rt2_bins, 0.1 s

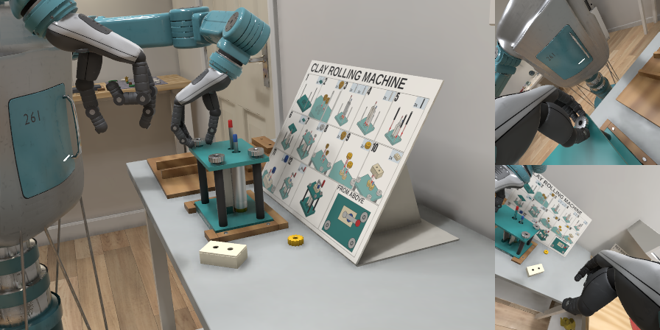R 448 -302 263, 0 0 -100, 97 26 0, 24, tips 15 19 125, 15 74 125, 6 43 74. L 446 37 149, -1 0 -100, 94 34 -1, 20, tips 15 -29 124, 25 -64 126, 6 -65 126. Base. Camera 730 -923 393, -19 94 -29, 98 17 -8

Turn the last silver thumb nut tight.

0 128 128 128 128 128 128 189 128 128 128 128 128 128 128 128 128 127 128 128 129 128 168 198 128 128 128 128 128 128 128 128 128 128 128 128
